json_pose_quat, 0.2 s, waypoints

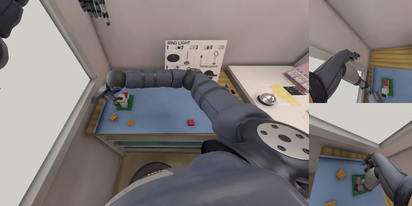R 524 54 981, 1 1 -100, 81 59 1, 27, tips 16 18 106, 16 76 108, 6 44 74, -10 41 66, -22 40 59. L 649 -45 1311, 0 0 -100, -98 -18 0, 96, tips 15 12 123, 21 -106 124, 4 -106 125, -13 -107 122, -28 -104 102. Head -24 53. Camera 118 -30 1429, 55 -24 -80, -40 -92 0
{"right": {"position": [0.524, 0.054, 0.981], "rotation": [0.003, 0.453, 0.892, 0.005], "gripper": 0.027, "thumb": [0.016, 0.018, 0.106], "index": [0.016, 0.076, 0.108], "middle": [0.006, 0.044, 0.074], "ring": [-0.010, 0.041, 0.066], "little": [-0.022, 0.040, 0.059]}, "left": {"position": [0.649, -0.045, 1.311], "rotation": [0.001, -0.768, 0.641, -0.001], "gripper": 0.096, "thumb": [0.015, 0.012, 0.123], "index": [0.021, -0.106, 0.124], "middle": [0.004, -0.106, 0.125], "ring": [-0.013, -0.107, 0.122], "little": [-0.028, -0.104, 0.102]}, "head": [-0.411, 0.928]}

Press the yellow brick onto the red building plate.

{"right": {"position": [0.502, 0.076, 0.942], "rotation": [0.003, 0.510, 0.860, 0.001], "gripper": 0.028, "index": [0.016, 0.077, 0.108], "ring": [-0.010, 0.041, 0.065], "little": [-0.021, 0.040, 0.058]}}
